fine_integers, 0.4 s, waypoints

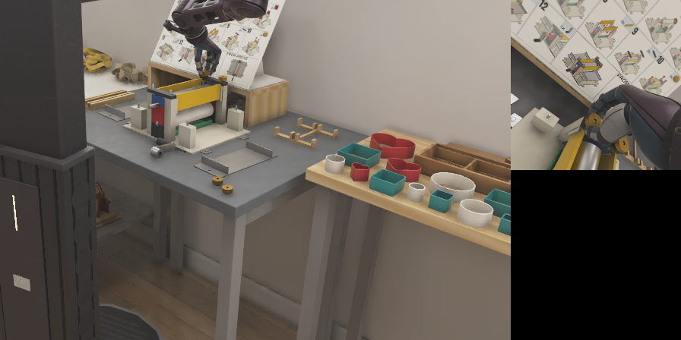R 510 -114 971, 0 1 -100, 95 -31 0, 17, tips 12 25 104, 21 53 105, 5 56 105, -9 36 47, -18 35 42. Base. Camera -1020 -838 1415, 86 30 -40, 36 -93 8
51010,-11358,97134,-25377,-18391,-51,1669,1157,2484,10403,2066,5266,10490,465,5560,10505,-896,3629,4666,-1833,3502,4246,0,0,0

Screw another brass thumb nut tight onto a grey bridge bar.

51156,-11731,97134,-25585,-18213,63,288,1262,2591,10401,2057,5171,10492,458,5469,10506,-915,3652,4633,-1767,3408,4327,10,-12,-8
